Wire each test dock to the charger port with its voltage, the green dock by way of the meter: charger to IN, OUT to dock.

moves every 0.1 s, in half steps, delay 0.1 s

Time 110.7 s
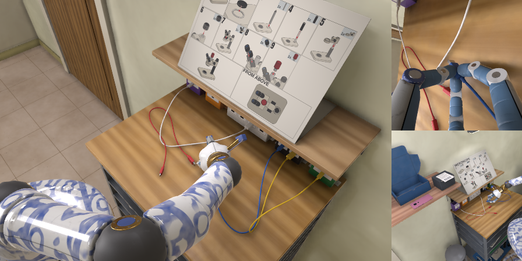C549 R514685393495568573522572434004t500490643i510504644m491504643e480602287

R499454507501502462500
R499458507501502462500
R500464510499504460500
R500470510499504460500
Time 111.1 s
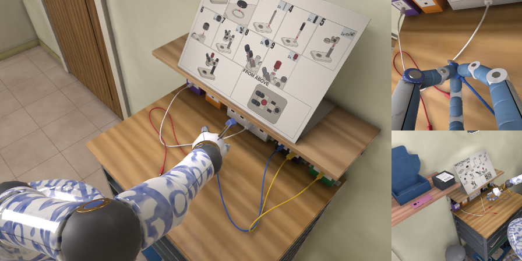C549 R515676395516567573541563434004t500490643i510504644m491504643e473590288

R498476512496504461500t500514491i473490479m526491480
R497482513495504462500
R497486513495504462500t500514492i472490479m527491480
R497490513492502462500e471448572
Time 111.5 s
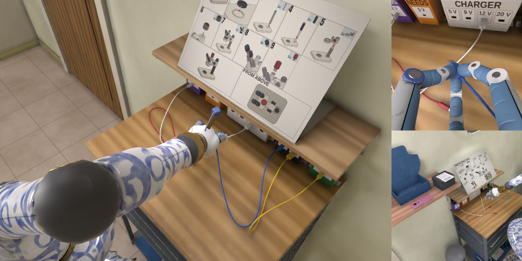C549 R515672397536561570555547431004t500490643i510504644m491504643e467580297

R497494516492504462500e471452585
R498496519491504461500e477462587
R499500517489506463500
R500504516489506463500
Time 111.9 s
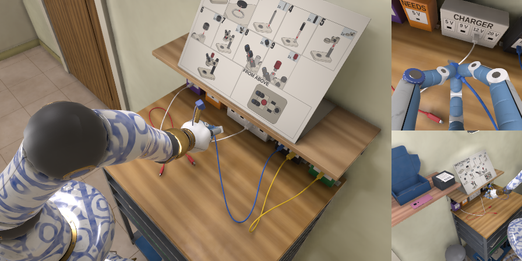C549 R516670401553553566564526428004t500490643i510504644m491504643e463572315

R500508518486506463500
R501510521486508463500
R501512527488510464500t500513492i472490478
R503516528488512464500
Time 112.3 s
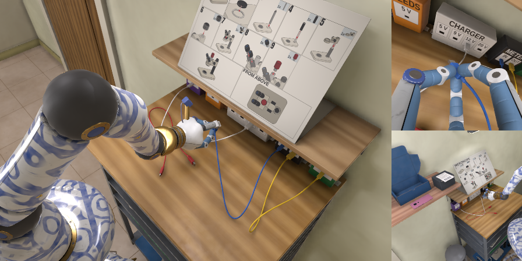C549 R517671405569541559564502423004t500490643i510504644m491504643e465574330

R506522534491516464500
R509526539494520466500i471490478
R514530546497526472500
R519532549501532477500
